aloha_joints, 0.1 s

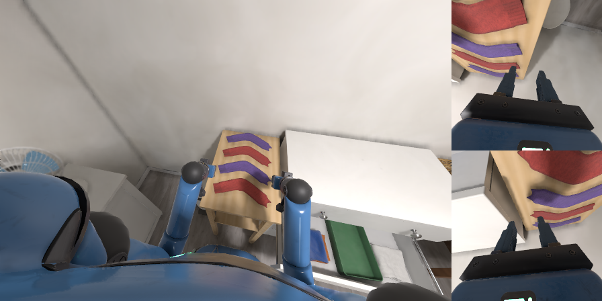R joints -12 -6 138 -7 -97 9, 463 -160 437, 59 0 -81, 0 100 0, 45. L joints -10 -7 139 -6 -96 8, 462 170 437, 59 0 -81, 0 100 0, 43. Torso joints 697. Base. Head 11 52. Camera 105 15 1054, 61 12 -78, 20 -98 0
[-0.182, -0.121, 2.422, -0.109, -1.678, 0.135, 0.46, -0.211, -0.110, 2.414, -0.119, -1.685, 0.158, 0.47, 0.697, 0.000, 0.000, 0.000, 0.200, 0.900]

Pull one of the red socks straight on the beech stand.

[-0.182, -0.102, 2.403, -0.111, -1.684, 0.140, 0.46, -0.218, -0.091, 2.395, -0.129, -1.692, 0.169, 0.47, 0.697, 0.000, 0.000, 0.000, 0.201, 0.900]
